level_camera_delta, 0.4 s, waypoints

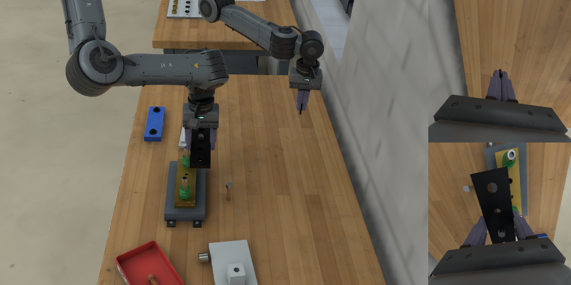R -20 812 1029, 0 100 0, -100 0 0, 56. L 295 820 1248, 0 100 0, -99 0 10, 5. Base. Camera 963, 1 62 79, 100 -2 0

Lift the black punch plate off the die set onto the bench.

R581537583500500500490 L500500499500500500495 B500500500
